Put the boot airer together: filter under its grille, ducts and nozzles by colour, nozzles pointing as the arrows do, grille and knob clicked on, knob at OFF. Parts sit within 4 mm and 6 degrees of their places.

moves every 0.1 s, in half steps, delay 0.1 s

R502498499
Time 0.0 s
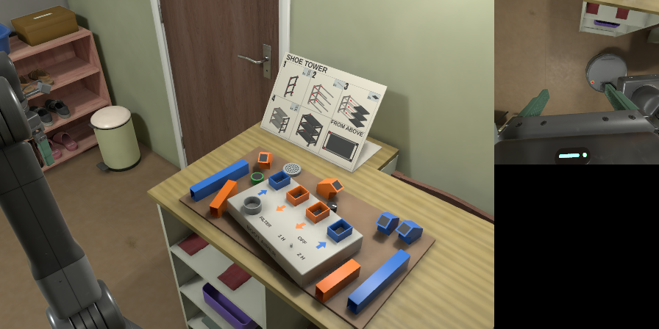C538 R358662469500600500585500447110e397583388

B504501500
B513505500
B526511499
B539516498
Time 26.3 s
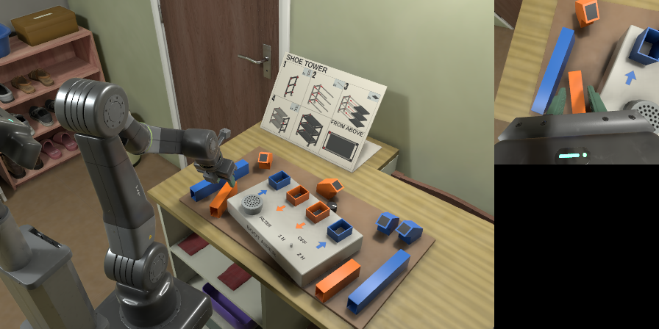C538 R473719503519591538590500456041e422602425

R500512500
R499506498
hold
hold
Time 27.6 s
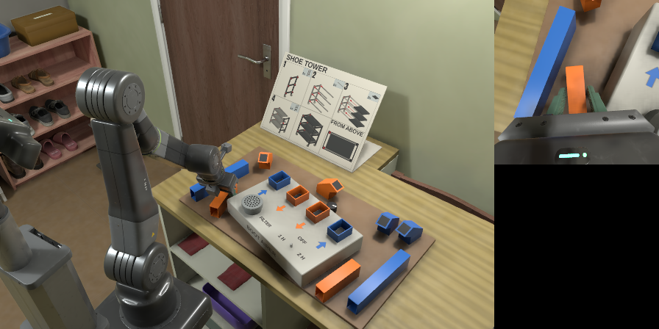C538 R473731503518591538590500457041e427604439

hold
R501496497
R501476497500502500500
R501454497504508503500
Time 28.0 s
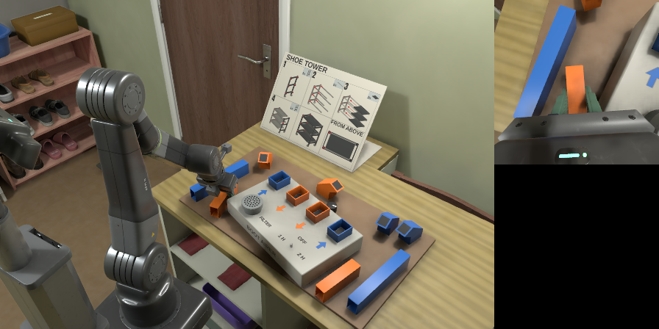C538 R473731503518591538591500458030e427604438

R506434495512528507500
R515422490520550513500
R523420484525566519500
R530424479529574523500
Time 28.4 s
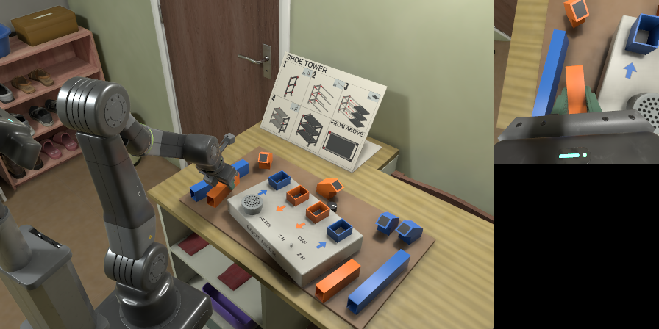C538 R474718501521589541579509440030e421602424

R536436473535576525500
R542448468537576526500
R548460465538576528500
R549468465540576527500
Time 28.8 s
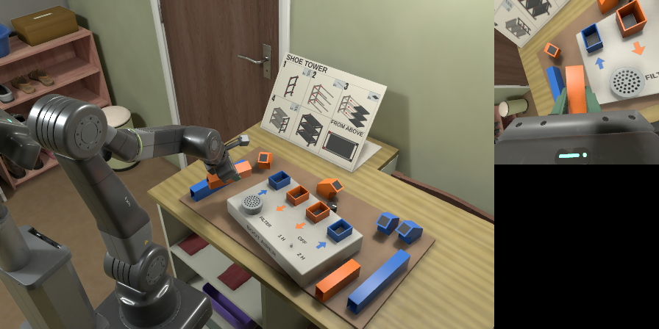C538 R482704496530582548530540413030e414603410

R550476462541574529500
R550480462544572530500
R550484462545570529500
R550486462547568528500
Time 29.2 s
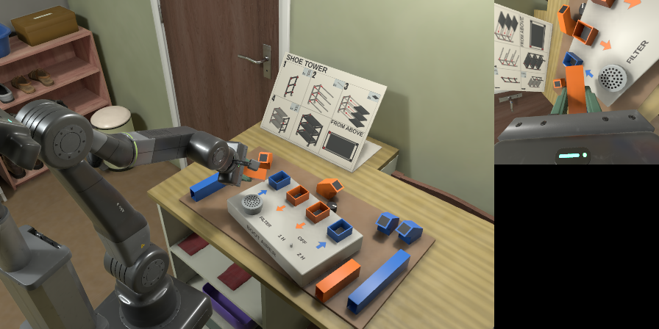C538 R493698488541574553471566431030e409604408

R552486461550566529500
R553484463553564530500
R557482466553562530500
R559482466554560529500
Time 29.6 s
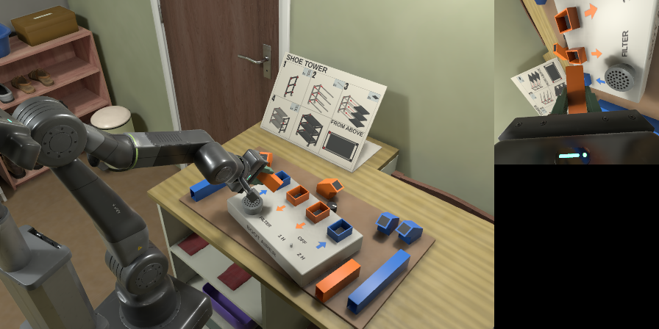C538 R505694479553564556431571484030e406604411

R564486471556558528500
R567492474558556527500
R573502475558552527500
R574510479557546525500
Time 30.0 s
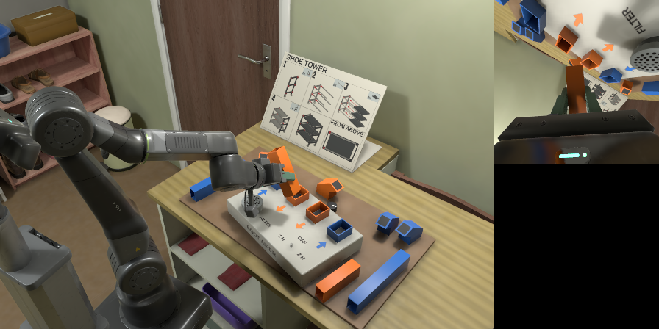C538 R519691473565553554424547545030e410603418

R570518484553540521500
R562526485546534517500
R545530487532522511500
R527528491519512506500
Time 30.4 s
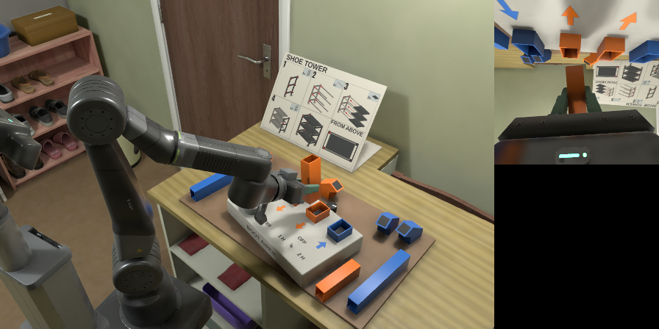C538 R535696468573544552439509579030e427602424

R510520497510506502500
R502512499
R498506501500500500500
hold
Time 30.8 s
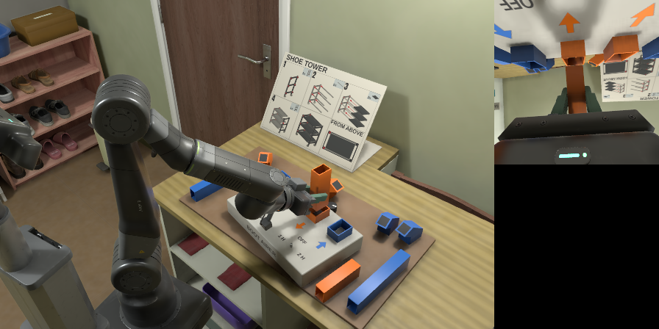C538 R539701467575542551444500583030e436603425

R498500501
hold
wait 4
R496498502
hold
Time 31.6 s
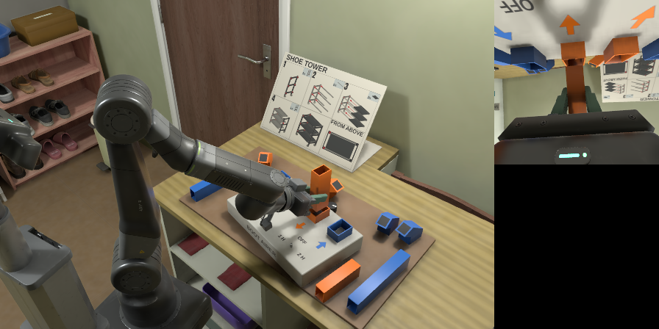C538 R539701467575542551444500583030e436603425

hold
hold
R500504500
R499510498
R497514499
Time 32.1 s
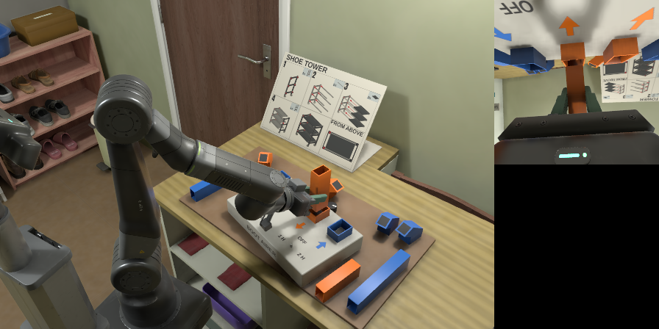C538 R539702467575542551443500582030e436603425

R498514501
R500518500
R500524500
R498530501
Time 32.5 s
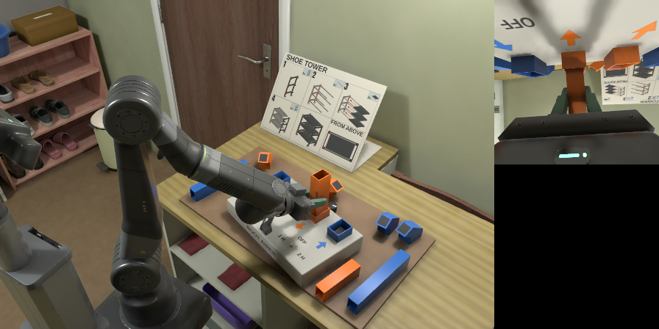C538 R539705467575541551443500582030e440604425

R498540501
R501542502496502506500
R502542504494500510500
R502536504494500510500
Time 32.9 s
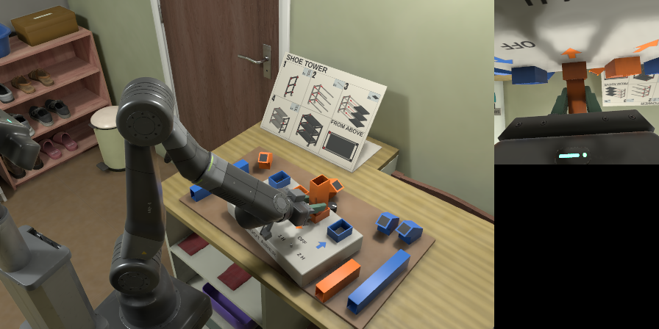C538 R539710467575541551444500583030e447605425

R501530502
R501532502495500509500
hold
hold
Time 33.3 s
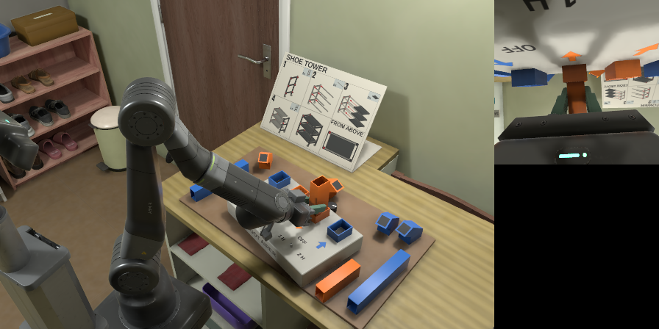C538 R539711467575542551443500582030e448606425

R501516502497502504500
R498502501498502501513
R498500501
R498500501500500500500
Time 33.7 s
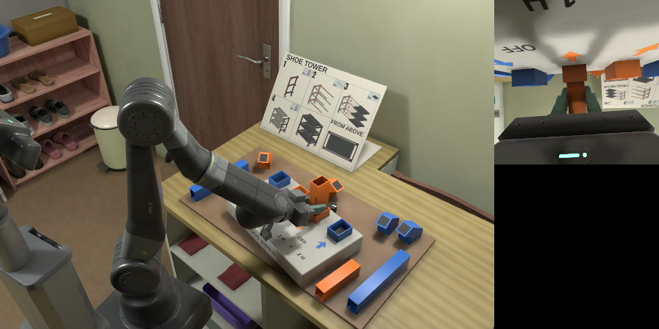C538 R539711467575542551444500583030e446606425

hold
R496498497
R483492488
R467488478
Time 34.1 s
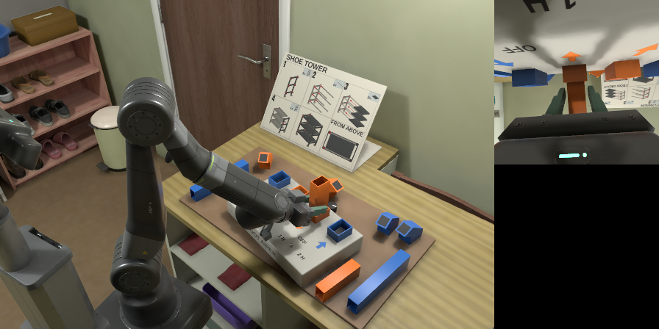C538 R538711467575542551444500583043e446605425

R447482466
R436478456
R427476447499500503500
R427480438496500506500
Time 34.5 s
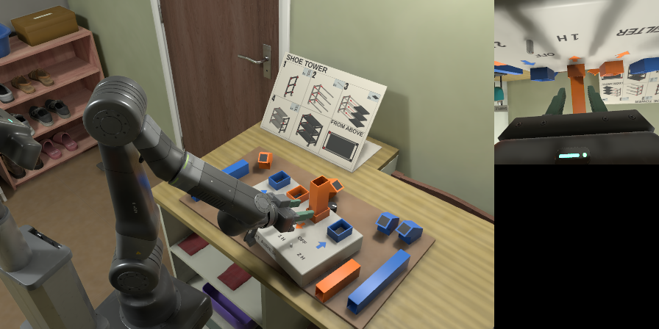C538 R526706458575542551444500583043e433603423

R435484427495500507500
R456490419494500510504
R497502417492498511500
R538514419491498513500
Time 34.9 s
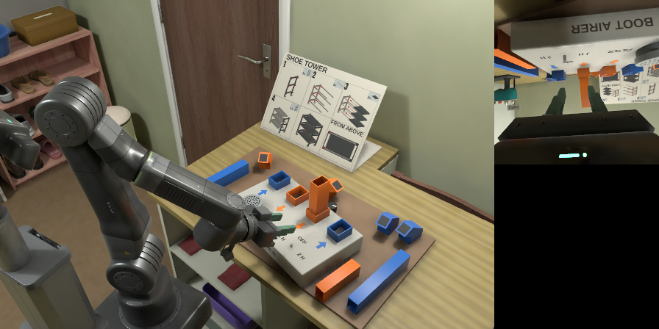C538 R514703441572549550443500582043e413603424

R565520424491498513500
R574520433490498512500
R577524440492500511500
R577528449494500510500
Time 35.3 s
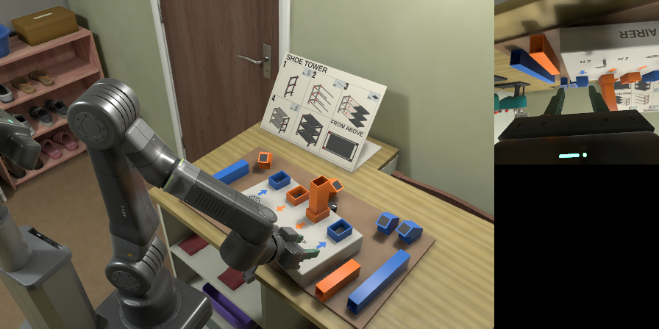C538 R529707425566558548441500581047e429603421

R568538462493500508500
R553546476494500505500
R530544489
R512534497498500501500
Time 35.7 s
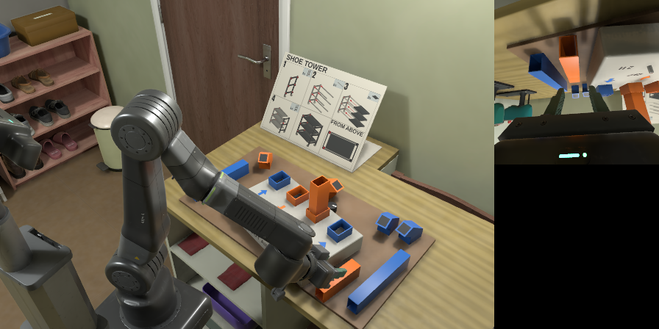C538 R542717418562564546441500581047e448606415

R502522499
R498512501
R498504501
hold
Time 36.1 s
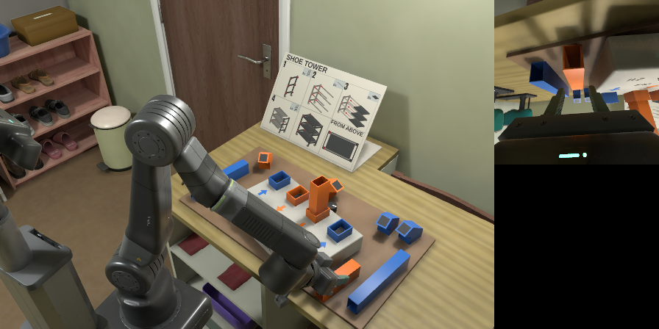C538 R543721417562564545441500581047e454608413

R499500503
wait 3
R498516501
R498534501
R500538500
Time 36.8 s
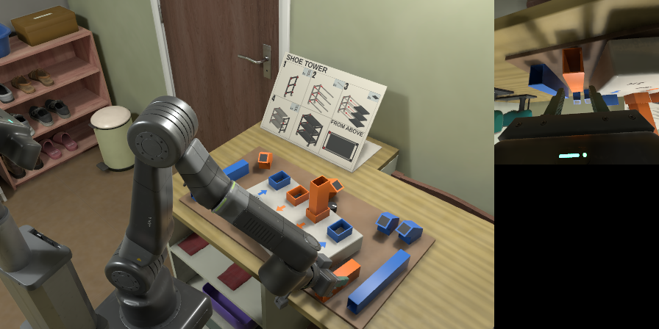C538 R543724418562564545441500581047e455609413

R498530501
R496518502
R497506499500500500460
R500502500500500500460
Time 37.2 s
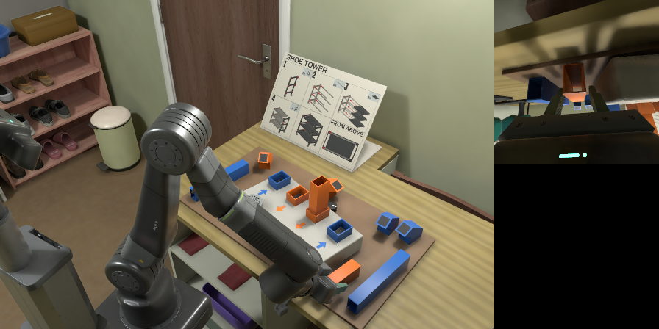C538 R543729418562564545441500581047e461611410

R500500500500500500460
hold
R498498501
R498498501500502500470
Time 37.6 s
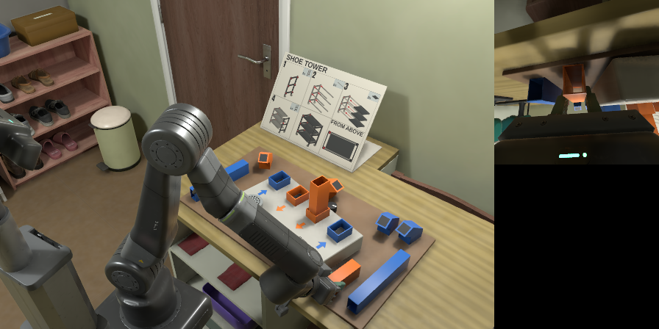C538 R543730417562564545441500581030e462611410

R498494501
R497476504499498498500
R497452504495494498500
R494426505482484491500
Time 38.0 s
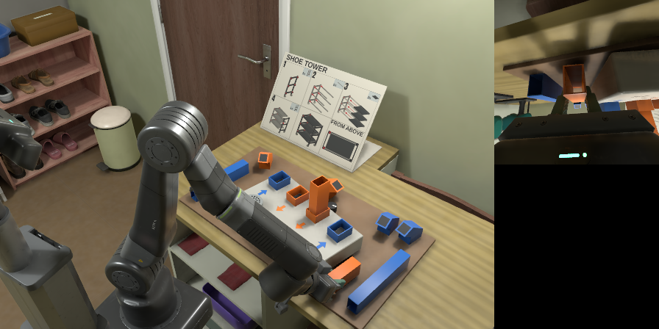C538 R543726418562564545440501580029e460610411

R489410510471470481500
R484402517458458474500
R477404527452452470500
R467414536449448469500
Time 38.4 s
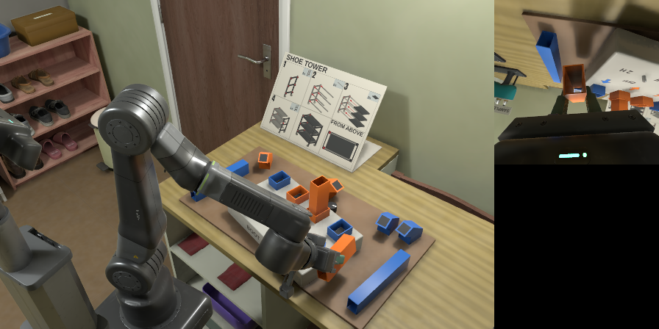C538 R541706420561566544425530559029e442605418

R458428545447444468500
R451444555446440467500
R447456560444440467500
R449464563444440467500
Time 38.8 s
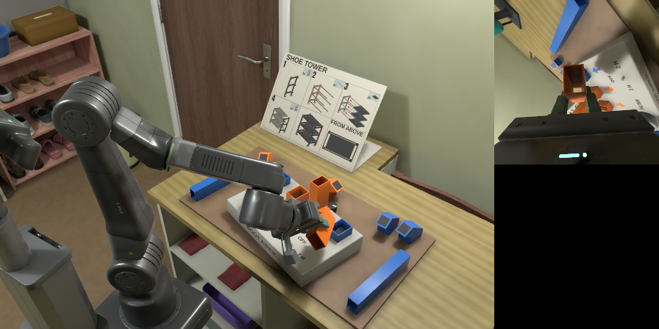C538 R531692431559569542423564504029e421602423

R452466566446438467500
R459470571447436468500
R470470575447436468500
R483472579447436470500
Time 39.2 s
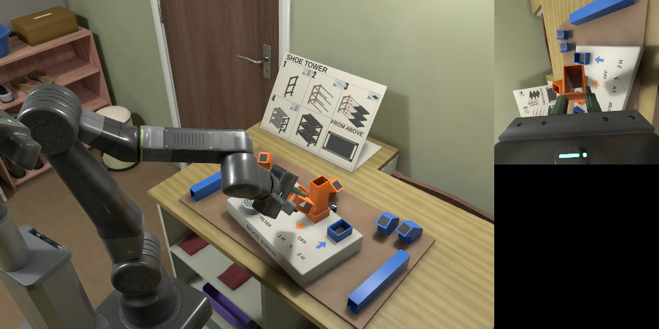C538 R521684445557572540454568443029e404604420

R494472583447436470500
R506476589447436470500
R512482592450438471500
R517500594454440474500
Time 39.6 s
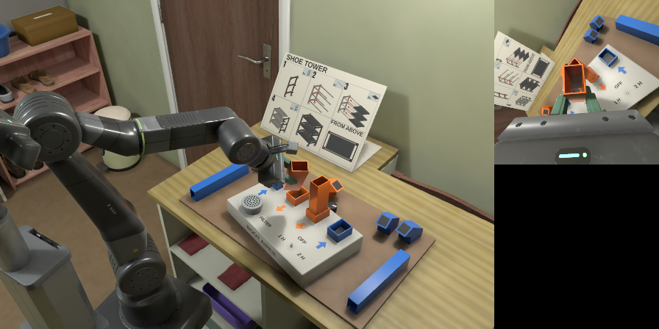C538 R520679464555575538506542409029e404604414

R520518590456442475500
R517544572463450478500
R512562547471460483500
R507558523481474489500
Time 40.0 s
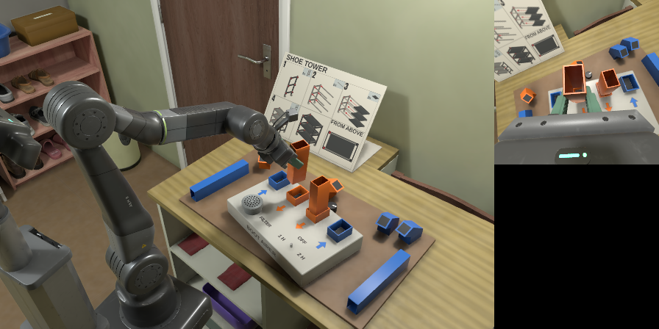C538 R524685482553577536548508412029e417602420

R502546508491486495500
R500528500
R499516498499500498500
hold
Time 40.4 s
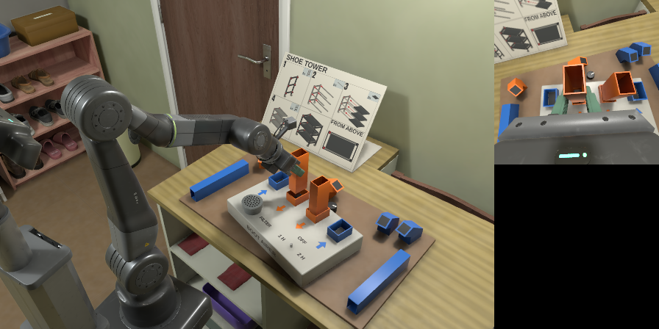C538 R525694484553577536556500417029e424602425

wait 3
R500500500
R499500498
hold
hold
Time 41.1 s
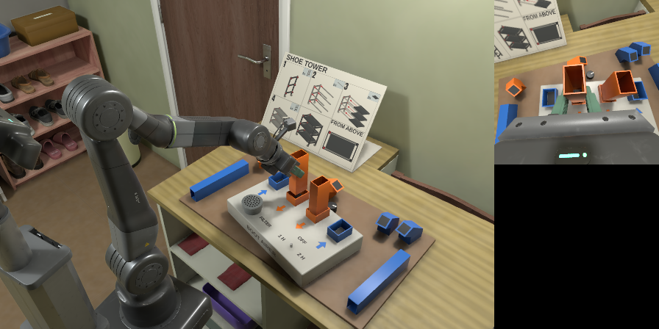C538 R525695484553577536556500417029e424602426

R500500500
hold
hold
R500504500501500502500
R500510500
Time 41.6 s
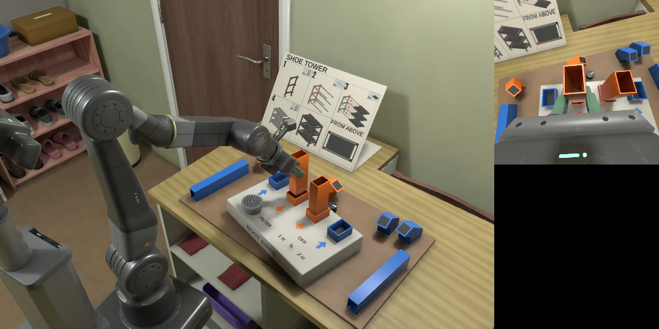C538 R525695484553577536556500417029e424602426

R500512500
R498512501
R498518501
R500526500
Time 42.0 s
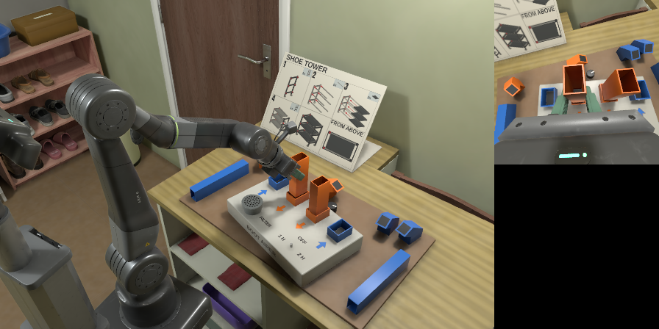C538 R525697484553577536556500417029e425602427

R499530498
R500538500
R501542502495500504500
R503540501495500507500
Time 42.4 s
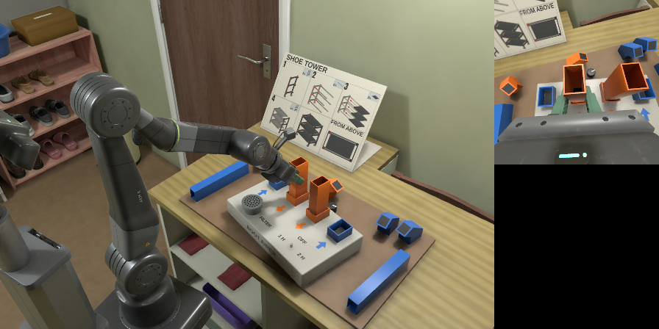C538 R525702484554576537556500417029e428603429

R503536501495500509500
R503534501
hold
R503536501
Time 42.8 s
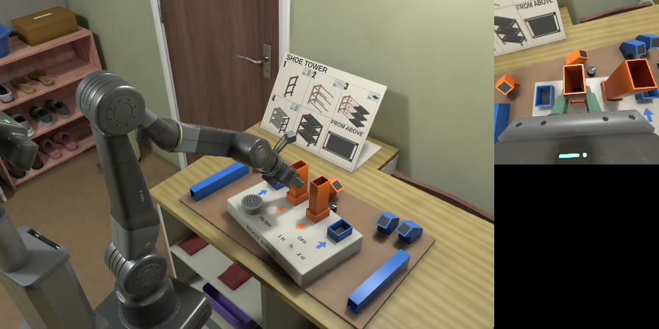C538 R525704484553577536556500417029e430603430

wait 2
R500518500498500505500
R500502500501500502514
R499500498
hold
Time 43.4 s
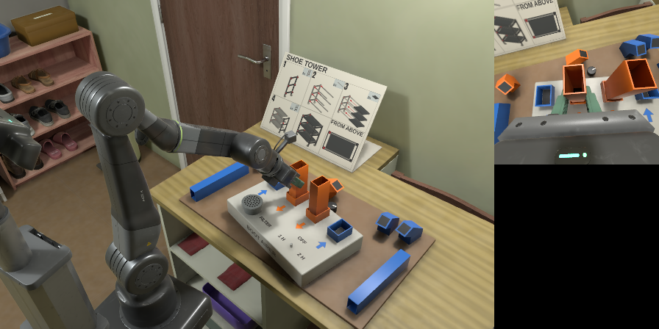C538 R525704484553577536557500418029e429603430

hold
hold
R498498501
R498494501
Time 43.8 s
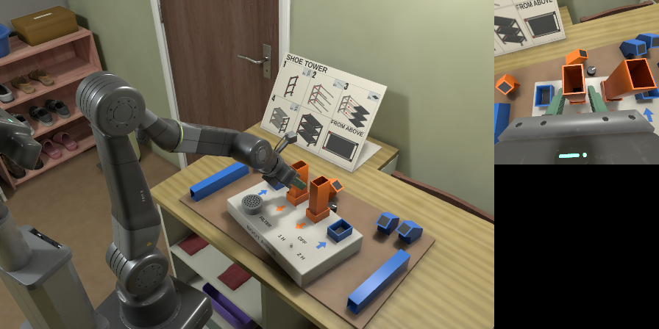C538 R525704484552577536557501418043e429603430

R498476501
R500452500
R503424501
R506404504500496500500
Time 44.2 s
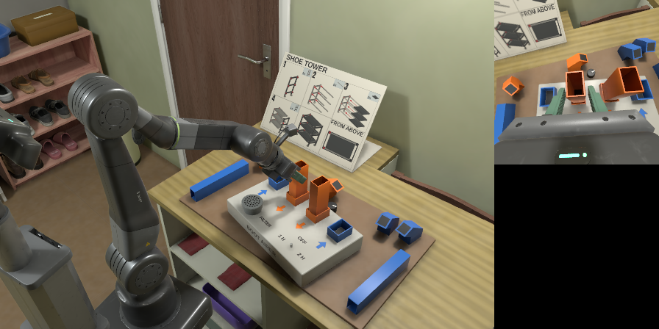C538 R525697484552577536557501418043e426603427

R512394512500480500500
R524394522498462501500
R545412538498448501500
R563438551498440501510
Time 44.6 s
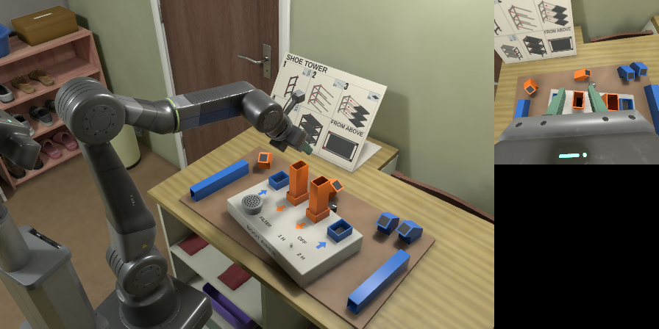C538 R529674487544577546572500430043e421602423

R574468560500434500500
R575494561500430500500
R562530554499430498500
R545564542499430498500
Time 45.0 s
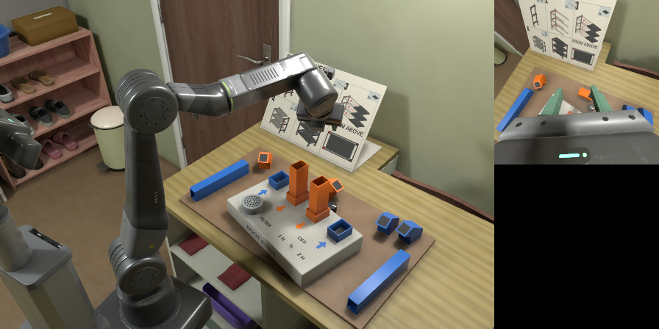C538 R545669501515578560597501474053e444606435

R527584527500430500500
R512596516500430500500
R502604508499434498500
R497606504499438498500
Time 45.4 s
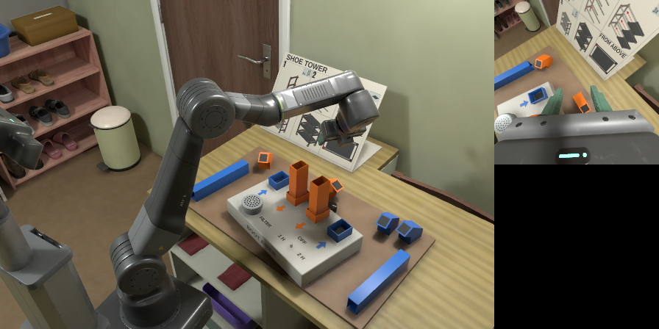C538 R551689506482579559596501528053e471617445

R496598500499448498500
R495588498501462497500
R495566498502476499500
R496548497500486500500
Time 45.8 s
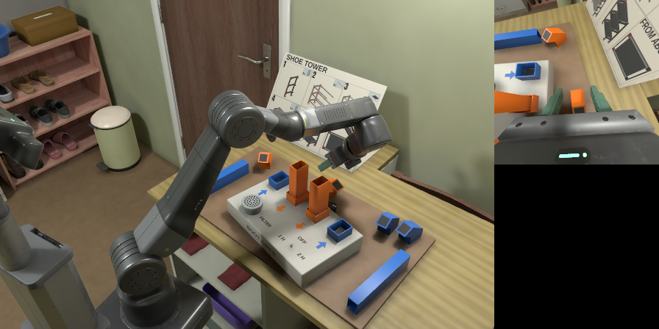C538 R550710506464579550580500559053e486629452

R497528499
R497514499
R497504499
hold
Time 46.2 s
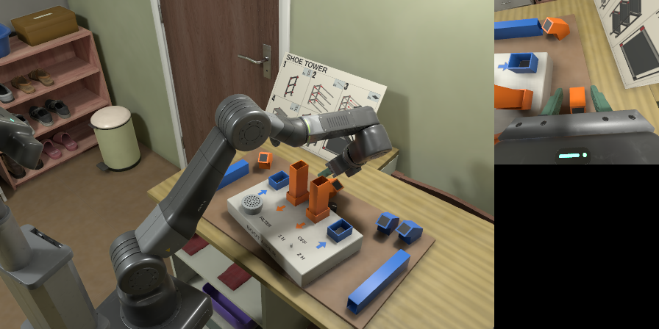C538 R550716506462579548578500563053e489633454

hold
hold
hold
R496498500
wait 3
R496510500
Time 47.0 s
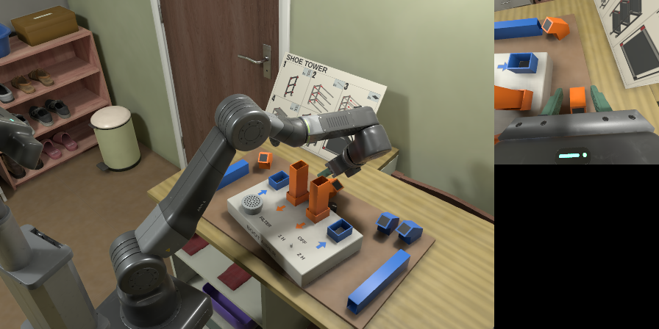C538 R550716506462579548578500562053e489633454

R496528500
R496548500
R496560500
R498558501
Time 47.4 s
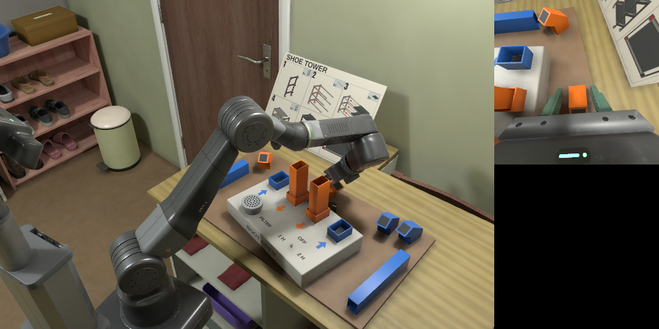C538 R550724506462579548578500562053e491635455

R497550499
R497528499
R497508499499500498460
R497500499499500498460
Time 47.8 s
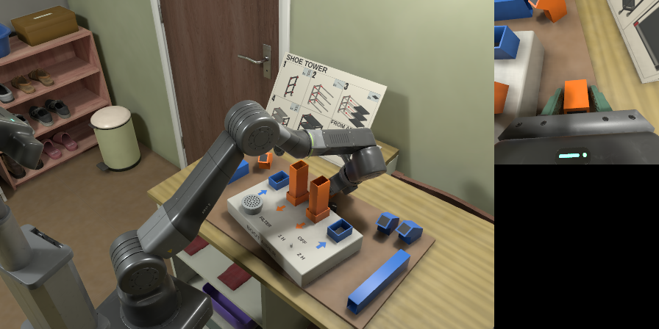C538 R550733507462579548578500562053e494638457

R497500499500500500460
R497498499500500500461
R497496499
R497476499
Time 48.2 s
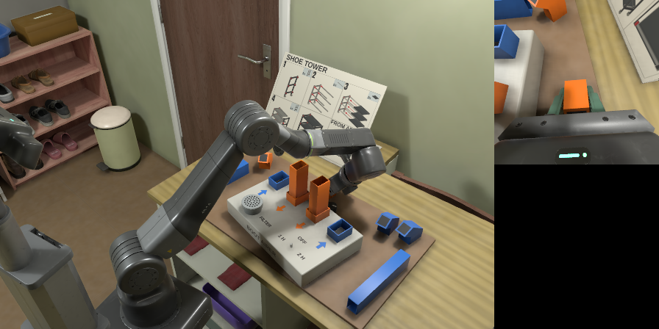C538 R550733506462579548578500562037e494638457

R498452501500504500500
R500428500500520500500
R500410500500536500500
R500400500500548500500
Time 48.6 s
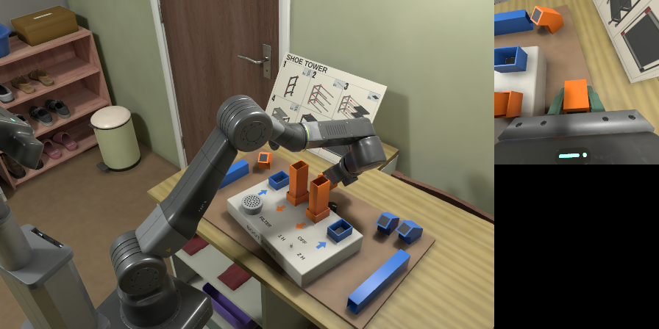C538 R550721507467579551584500554037e490634455

R500398500500558500500
R498402496500566500500
R496404491500568500500
R491408487500568500500
